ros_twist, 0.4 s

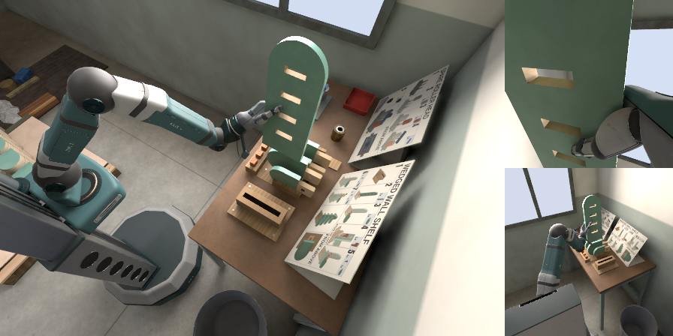R 531 -474 380, 3 -69 73, 100 -3 -7, 12, tips 15 32 127, 22 58 127, 4 59 129. Base. Camera 74 -678 900, 41 28 -87, 53 -85 -2

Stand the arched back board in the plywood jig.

twist: {linear: {x: 0.000, y: 0.000, z: 0.000}, angular: {x: 0.00, y: 0.00, z: 0.00}}
gripper: {position: 0.000}
thumb: {thumb_x: 0.000, thumb_y: 0.000, thumb_z: 0.000}
index: {index_x: 0.000, index_y: 0.000, index_z: 0.000}
middle: {middle_x: 0.000, middle_y: 0.000, middle_z: 0.000}
cmd_vel: {linear: {x: -0.237, y: -0.001}, angular: {z: 0.014}}
